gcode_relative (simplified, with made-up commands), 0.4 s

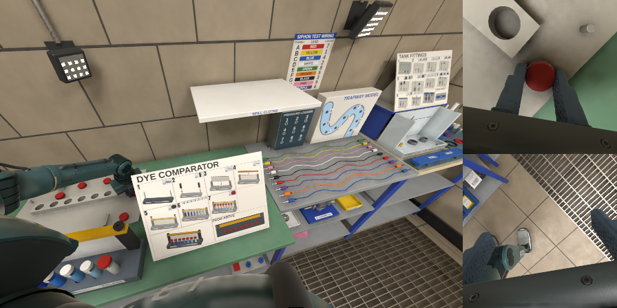R 201 -368 864, 33 1 -94, -2 -100 -1, 110. L 449 559 824, 12 21 -97, 87 -50 0, 31. Base. Head 15 40. Camera 111 22 1438, 74 20 -64, 26 -97 0

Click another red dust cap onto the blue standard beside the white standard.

T2 G91 G1 X-0.9 Y0.2 Z16.9 A0.0 B0.0 C0.0 S0.0
